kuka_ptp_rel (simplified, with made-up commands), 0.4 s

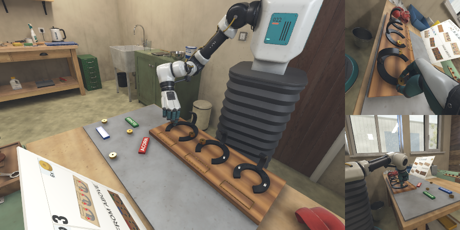R joints -8 38 117 59 -72 -34, 373 -283 52, 0 0 -100, 64 77 0, 11, tips 15 28 125, 16 62 126, 7 45 70, -10 42 62, -21 40 56. Torso joints 442. Base. Camera 910 48 447, -73 -46 -50, -55 83 5

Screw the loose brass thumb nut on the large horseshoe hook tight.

GRIP(16.6)
SET_thumb({thumb_x -6.3, thumb_y -9.7, thumb_z 1.5})
SET_index({index_x 3.9, index_y 9.5, index_z 1.5})
